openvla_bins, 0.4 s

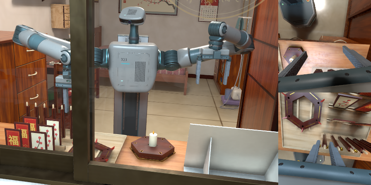R -327 86 1372, -4 96 28, -99 -8 13, 32. L 360 -54 1420, -4 96 28, 100 3 6, 128. Base. Camera 655, 4 -96 -28

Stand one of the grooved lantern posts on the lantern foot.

127 137 131 128 128 128 64 128 128 128 128 128 128 255 128 128 128
